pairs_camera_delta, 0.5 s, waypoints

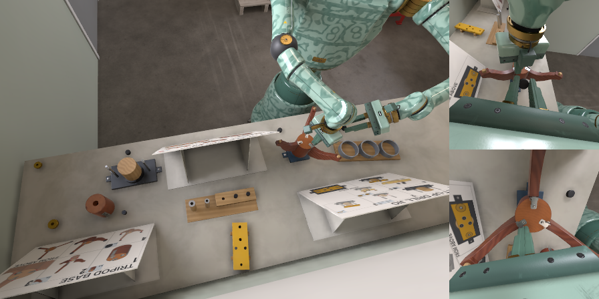R 357 -30 951, -4 42 91, -47 -81 35, 0. L 447 -85 886, -84 27 47, -5 -91 42, 19. Base. Camera 966, 4 -42 -91

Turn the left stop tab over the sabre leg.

R: position x=-3 y=-20 z=-19 rotation rx=-0.4 ry=+0.1 rz=+0.5 | L: position x=+0 y=+0 z=+0 grip=-19
